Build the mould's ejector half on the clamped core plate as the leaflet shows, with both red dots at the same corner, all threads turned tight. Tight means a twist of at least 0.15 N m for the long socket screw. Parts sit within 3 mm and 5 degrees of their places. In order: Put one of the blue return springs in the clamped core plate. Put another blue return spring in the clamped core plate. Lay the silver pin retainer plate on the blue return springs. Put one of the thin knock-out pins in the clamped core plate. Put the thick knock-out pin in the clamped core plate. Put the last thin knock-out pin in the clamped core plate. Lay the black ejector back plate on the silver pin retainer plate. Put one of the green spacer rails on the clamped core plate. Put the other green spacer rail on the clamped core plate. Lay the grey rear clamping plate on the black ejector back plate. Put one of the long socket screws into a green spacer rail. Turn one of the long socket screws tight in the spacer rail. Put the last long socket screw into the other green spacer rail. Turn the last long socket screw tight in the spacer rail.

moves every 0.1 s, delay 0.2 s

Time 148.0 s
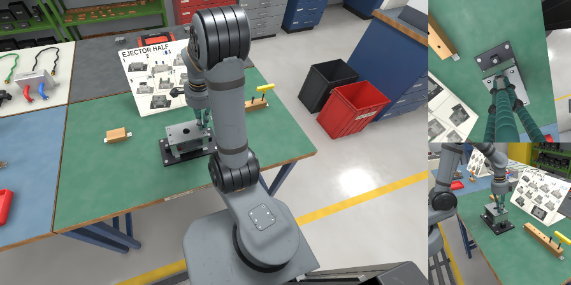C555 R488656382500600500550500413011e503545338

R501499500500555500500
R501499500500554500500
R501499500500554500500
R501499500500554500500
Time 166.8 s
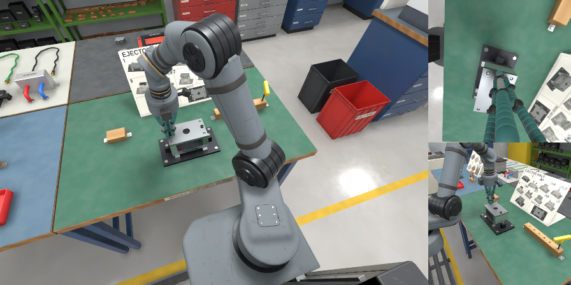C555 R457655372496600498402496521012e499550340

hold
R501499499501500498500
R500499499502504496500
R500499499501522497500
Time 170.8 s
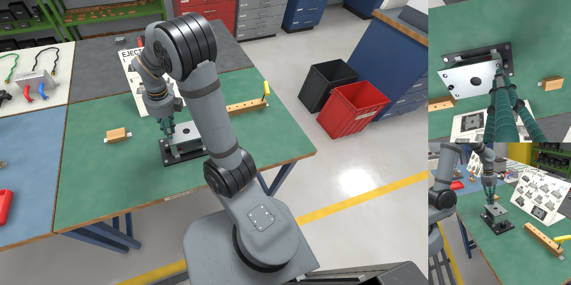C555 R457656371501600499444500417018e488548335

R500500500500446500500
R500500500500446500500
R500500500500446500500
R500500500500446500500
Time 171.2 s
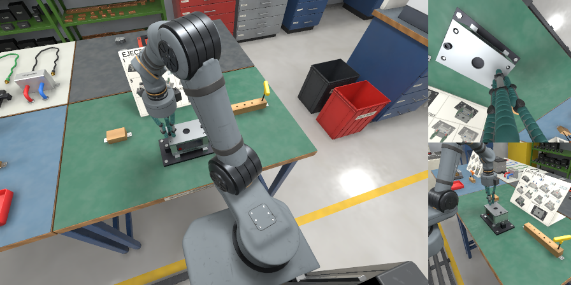C555 R457656371501600500523499403018e489548336

R500500500500446500500
R500500500500446500500
R500500500500446500500
R500500500500446500500
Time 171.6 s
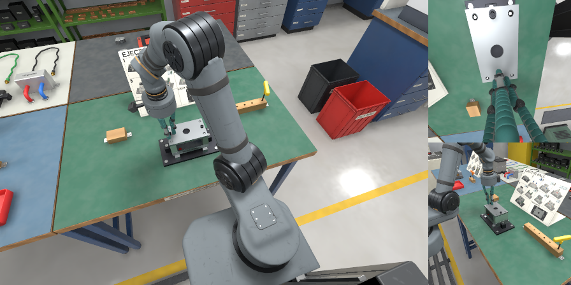C555 R457656372501600500587499451018e491548337

R500500500500446500500
R500500500500446500500
R500500500500446500500
R500500500500446500500
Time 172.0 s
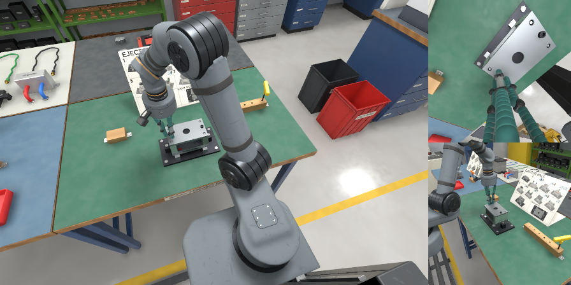C555 R457656371501600501595499531018e493549338

R500500500500446500500
R500500500500446500500
R500500500500446500500
R500500500500446500500
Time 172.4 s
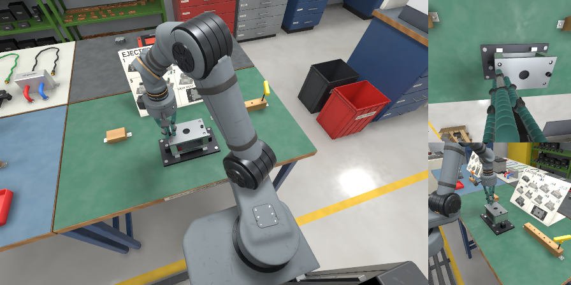C555 R457656372500600501542500591018e494549339

R500500500501446499500
R500500500501446499500
R499500500500445500500
R500500500500445500500
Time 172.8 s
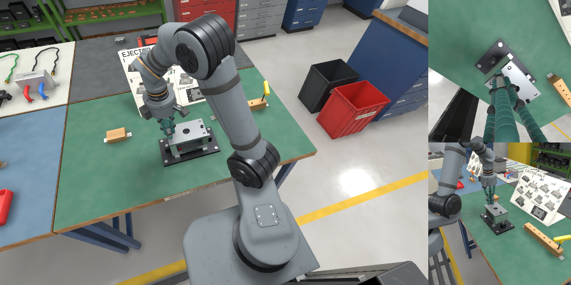C555 R457656371500600501461499592018e496550339

R501500500500446500500
R500500500500446500500
R499500500501450500500
R500500500501469500500
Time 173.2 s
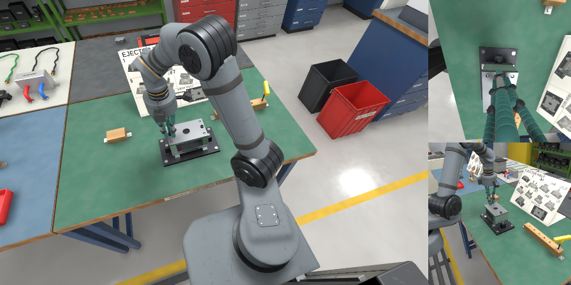C555 R457656372499600499406500534018e497551340

R501500500500489500500
hold
hold
R499500500500501500482
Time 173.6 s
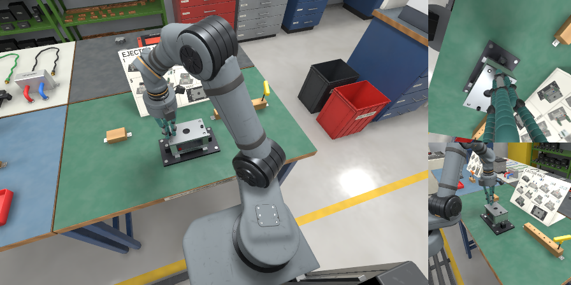C555 R457656371499600500400499495018e497551340

hold
hold
hold
hold
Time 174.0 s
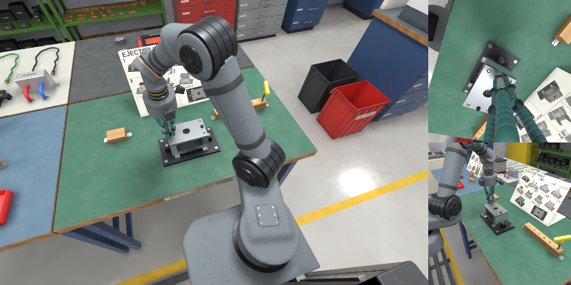C555 R457656372499600500400499496013e497551340

hold
R501500499500503500500
R501500499500523500500
R501500499499544500500
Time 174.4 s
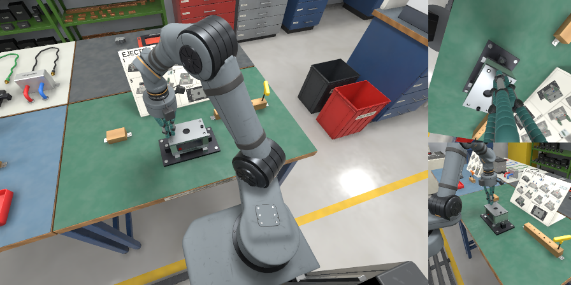C555 R457656372499600500400499496012e497551340

R501500499499553500500
R501500499499555500500
R501500499499555500500
R501500499499555500500
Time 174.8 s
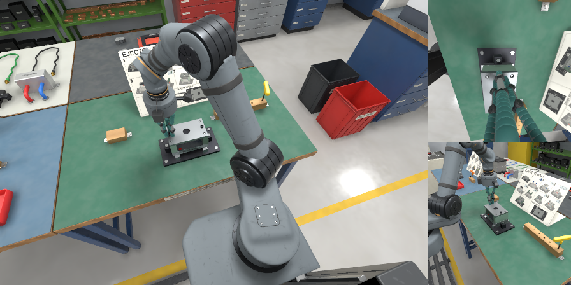C555 R457656372499600500418499557011e497551340

R501500499499554500500
R501500499499554501500
R501500499499555501500
R501500500499555500500
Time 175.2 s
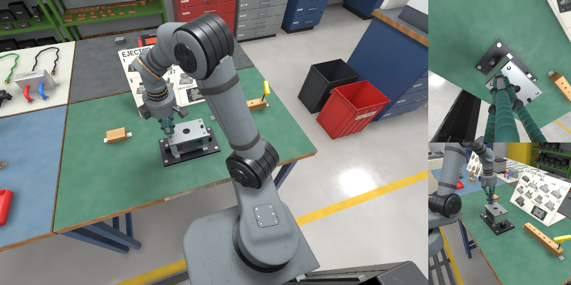C555 R457656372500600501486499599011e495550339

R501500500499555500500
R501500500500555501500
R501500500500555501500
R501499500499554500500
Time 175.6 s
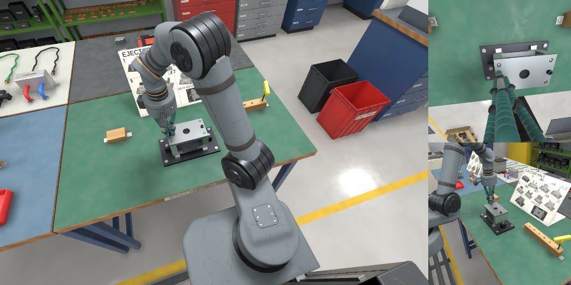C555 R457656372500600501564499577011e494549338

R501499500499554500500
R501500500500554500500
R501500500500554501500
R501500500500554501500
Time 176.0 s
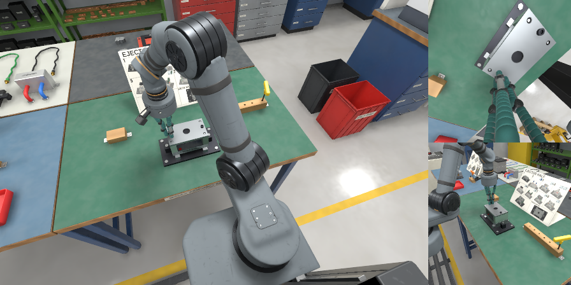C555 R457656372501600500600499505011e492549338

R501500500500554500500
R501499500499554500500
R501499500499555500500e499500500
R501499500500555500500
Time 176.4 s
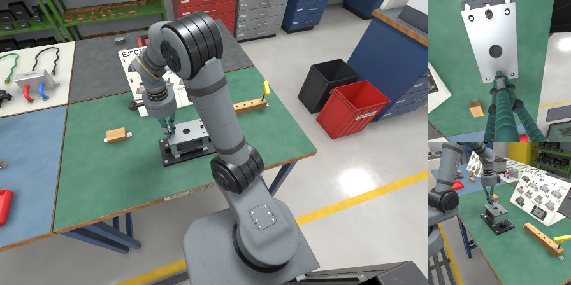C555 R457656372500600500571500430011e490548337

R501499500500554500500
R501499500500554500500
R501499500500554500500
R501499500499554500500
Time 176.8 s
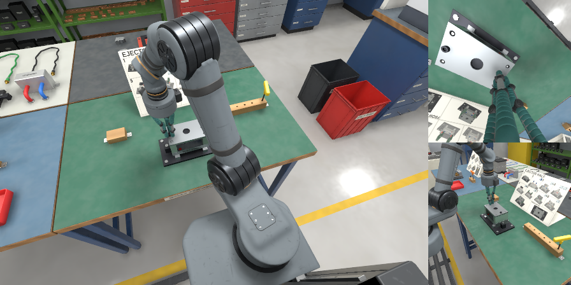C555 R457656372500600500496500400011e489548336

R501499500499554500500
R501499500500550500510
R501499500500531500506
R501499500500511500500
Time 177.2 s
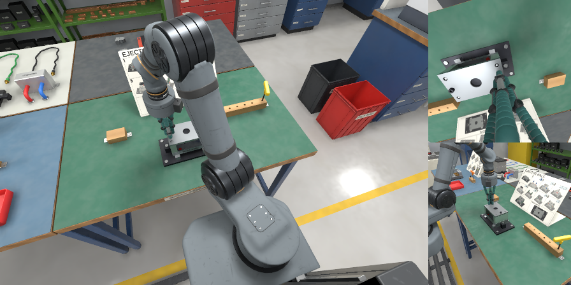C555 R457656372500600499424499435011e487548335

hold
R499501500500496500500
R499501500500476500500
R500500500500456499500
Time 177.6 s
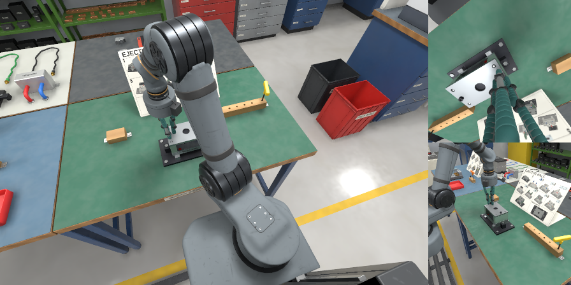C555 R457656372500600499414499449018e486548334

R500500500500448499500
R500500500500446500500
R500500500500445500500
R500500500500446500500
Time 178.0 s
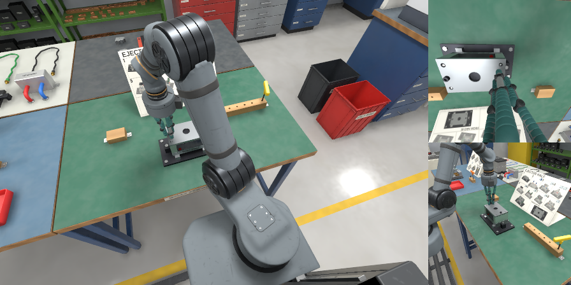C555 R457656372501600499462500408018e487548335

R500500500500446500500
R500500500500446500500
R500500500500446500500
R500500500500446500500
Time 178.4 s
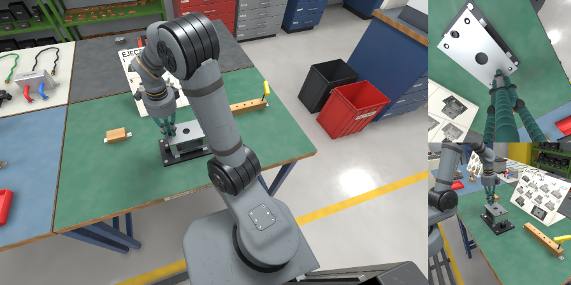C555 R457656372501600500543499410018e489548336

R500500500500446500500
R500500500500446500500
R500500500500446500500
R500500500500446500500
